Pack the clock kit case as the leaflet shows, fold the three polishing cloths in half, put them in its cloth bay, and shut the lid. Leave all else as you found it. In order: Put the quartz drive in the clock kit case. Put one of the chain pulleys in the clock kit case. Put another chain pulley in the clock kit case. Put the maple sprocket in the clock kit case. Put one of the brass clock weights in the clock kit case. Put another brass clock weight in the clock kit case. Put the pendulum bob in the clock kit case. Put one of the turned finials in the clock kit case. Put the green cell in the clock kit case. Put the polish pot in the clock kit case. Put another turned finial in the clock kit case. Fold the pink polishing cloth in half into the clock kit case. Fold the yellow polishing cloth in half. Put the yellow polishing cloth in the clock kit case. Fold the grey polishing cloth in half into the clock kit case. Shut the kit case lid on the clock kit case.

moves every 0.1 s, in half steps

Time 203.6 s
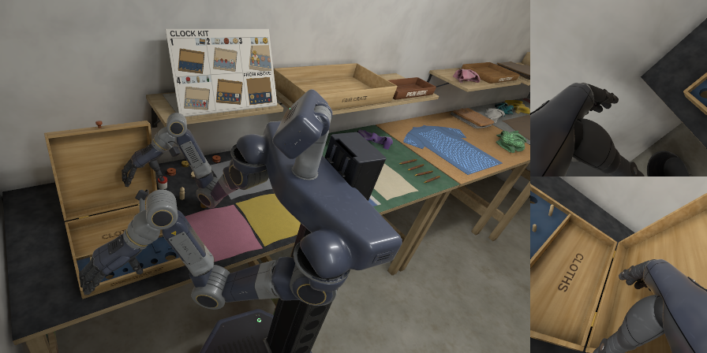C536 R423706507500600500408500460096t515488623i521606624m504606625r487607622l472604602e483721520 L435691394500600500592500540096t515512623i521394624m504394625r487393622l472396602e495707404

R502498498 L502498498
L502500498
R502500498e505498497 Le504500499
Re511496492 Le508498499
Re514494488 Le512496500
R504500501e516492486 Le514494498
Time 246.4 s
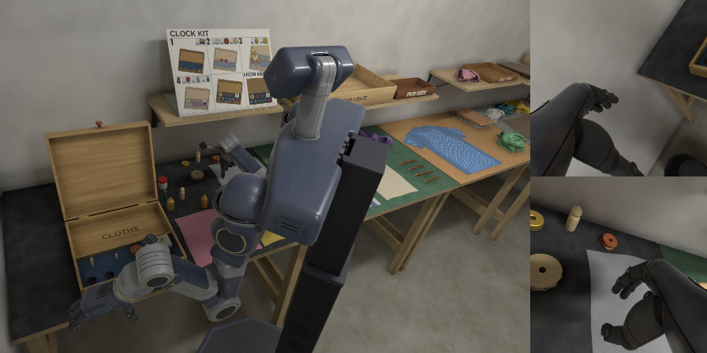C536 R489734575500600499506501600043t516517624i523576625m507576625r490540566l478539559e545708497 L437698372500600500600500506096t515512623i521394624m504394625r487393622l472396602e500708397

R479508584502516500500
R477506585502516500500
R473506583500516500500
R473506581500516500500
R477504571502514500500
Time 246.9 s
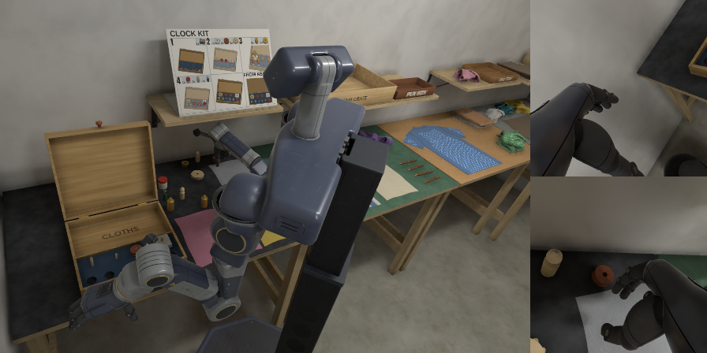C536 R482736598500600499521501598043t516517624i523576625m507576625r490540566l478539559e538701521 L437698372500600500600500506096t515512623i521394624m504394625r487393622l472396602e500708397

R481502558502510500500
R487502543502508500500
R491500529502506502500
R496500514
hold
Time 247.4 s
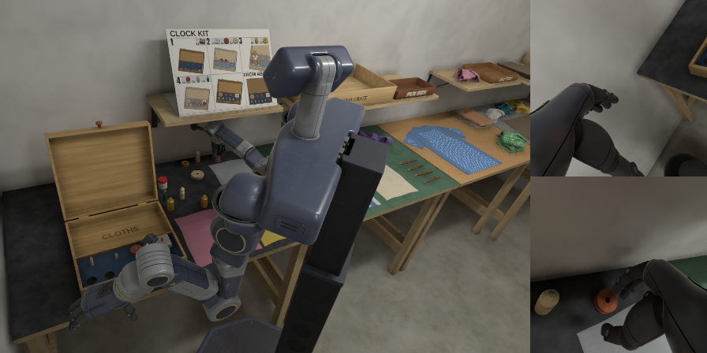C536 R479737607500600500527500596043t516517624i523576625m507576625r490540566l478539559e532695529 L437698372500600500600500506096t515512623i521394624m504394625r487393622l472396602e500708397

hold
R502498498
Rt499499500i500502500m500502500
R502498502
R501500508
R498502514t500499500
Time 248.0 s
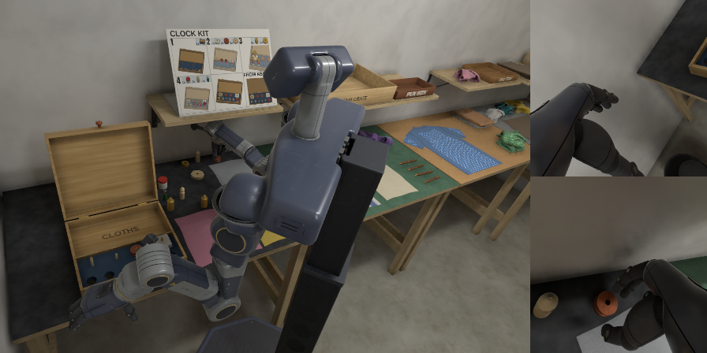C536 R479737608500600500526500596046t515517624i523578625m507578625r490540566l478539559e532695530 L437698372500600500600500506096t515512623i521394624m504394625r487393622l472396602e500708397

R498504516
R498510512
R499518506
R502518502
R502514500
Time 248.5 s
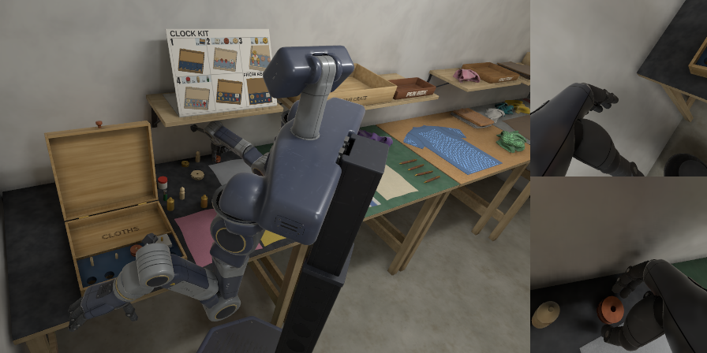C536 R479741611500600500526500596047t515516624i523578625m507578625r490540566l478539559e530693531 L437698372500600500600500506096t515512623i521394624m504394625r487393622l472396602e500708397

R500510498
R500508498
hold
hold
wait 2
Rt500505500i500496500m500495500
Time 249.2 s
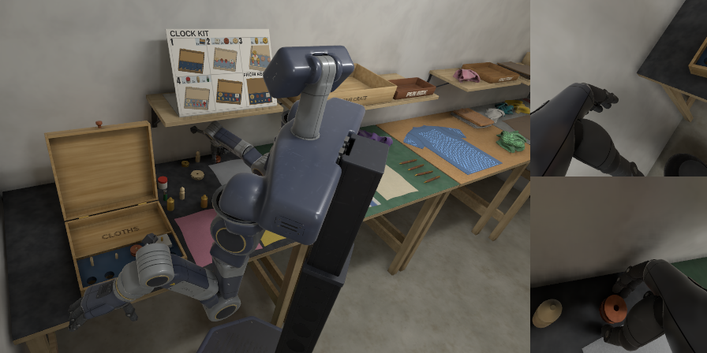C536 R479743611500600500526500596046t515516624i523578625m507578625r490540566l478539559e530694531 L437698372500600500600500506096t515512623i521394624m504394625r487393622l472396602e500708397

Ri500495500
Rt500505500i500495500m500495500
Rt500505500i500495500m500495500
Rt500504500i500495500m500495500
Rt500504500i500495500m500495500
Rt500501500i500499500m500499500
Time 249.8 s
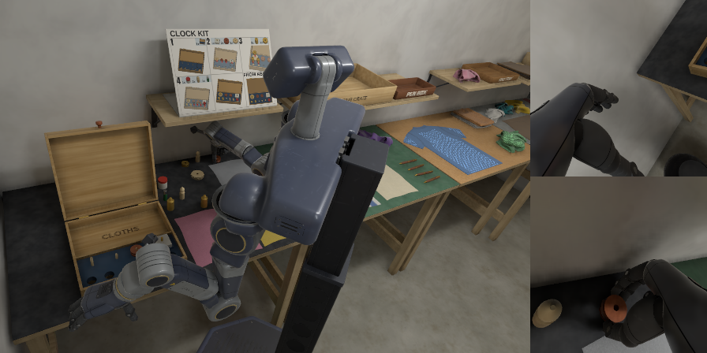C536 R479743611500600500526500596033t515522625i524570626m507569626r490540566l478539559e530694531 L437698372500600500600500506096t515512623i521394624m504394625r487393622l472396602e500708397

Rt501507498i500498499m500497498r500500499l501500499
Rt501513497i499495499m499495498r500500497l501500497
Rt501516496i499493498m499494497
Rt501514497r500500497
Rt501514497i499492498m500493498r500500497l501500498
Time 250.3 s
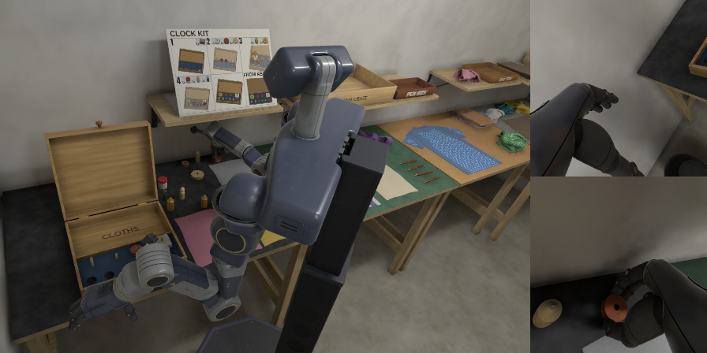C536 R479743611500600500526500596031t515524624i523570625m506569625r490540563l479539557e530694531 L437698372500600500600500506096t515512623i521394624m504394625r487393622l472396602e500708397

Rl501501498
Rr500500497l501501498
Rr500500497l500500498
R503496496
R503482492r500501497l500500498
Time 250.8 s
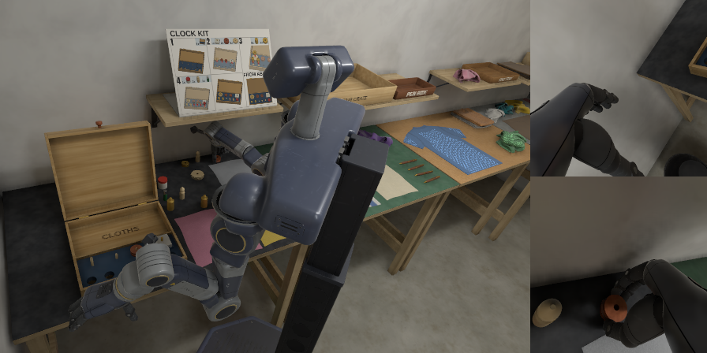C536 R479742611500600500526500596031t515524624i523570625m506569625r490540559l479540553e530694531 L437698372500600500600500506096t515512623i521394624m504394625r487393622l472396602e500708397

R506466485
R514462464500496500500e523516485
R521468443500490500500r500501499l500501499
R526478425500486500500
R527488415500484498500
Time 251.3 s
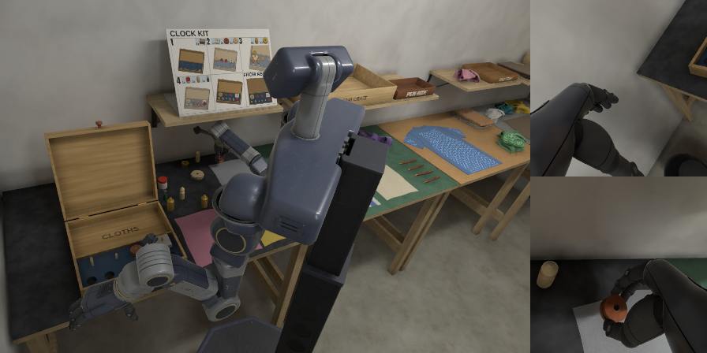C536 R483735597499600501519500598031t515524624i523570625m506569625r490541557l478541552e537700523 L437698372500600500600500506096t515512623i521394624m504394625r487393622l472396602e500708397

R528492413498482498500r499501499l500501499
R528492413498482500500
R528492413500482500500
R524492413500482500500
R518490412498480500500
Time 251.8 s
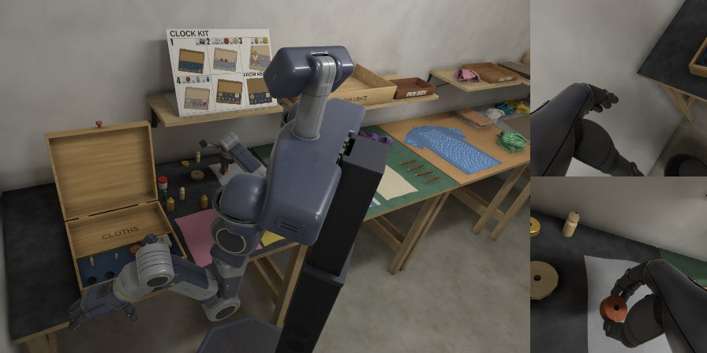C536 R490732573500600500502500600031t515524624i523570625m506569625r490542556l478542551e546708500 L437698372500600500600500506096t515512623i521394624m504394625r487393622l472396602e500708397

R511488413498480500500
R501486415500476500500
R492484420500470500500
R486484421500468500500
R482484422500468500500
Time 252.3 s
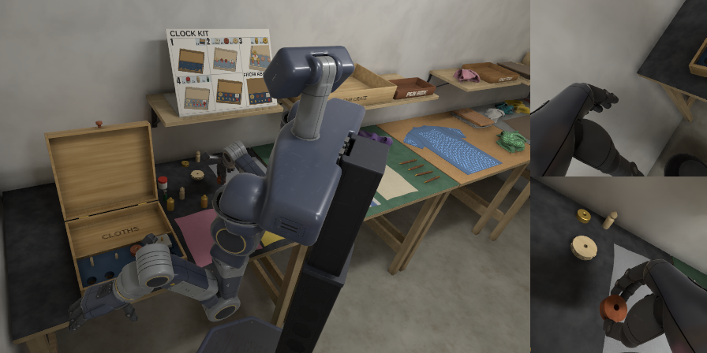C536 R488728551500600501476499597031t515524624i523570625m506569625r490542556l478542551e549708479 L437698372500600500600500506096t515512623i521394624m504394625r487393622l472396602e500708397

R478482422498468500500
R475482423498468500500e510490459
R475482423500468500500
R477482424500470500500
R476482421500470500500t500514497r500501500
